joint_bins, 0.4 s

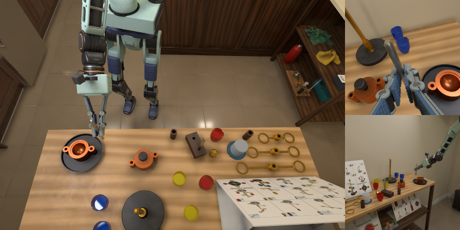R joints -26 35 -23 115 149 26 35, 685 113 178, 78 20 -59, 25 -97 0, 8. Torso joints 421. Camera 900 365 774, -48 -3 -88, -18 98 7

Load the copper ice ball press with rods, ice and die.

147 148 124 118 129 139 133 0 128
